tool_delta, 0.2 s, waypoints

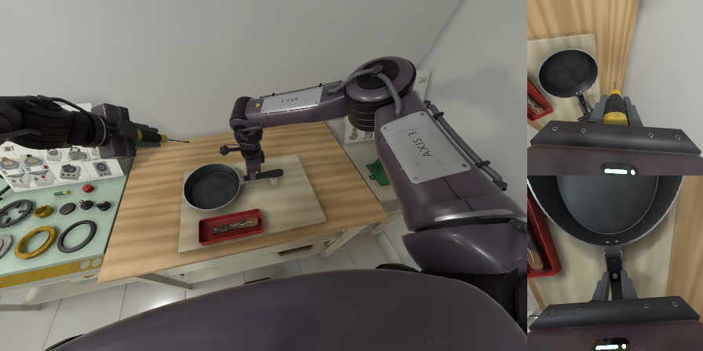R -42 553 415, 0 100 0, -20 0 98, 20. L -302 326 371, 29 71 65, -14 -63 76, 29. Base. Camera 633, 0 80 60, 100 0 0

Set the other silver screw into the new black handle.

R507493480499500500504 L500500500500500500471 B500500500
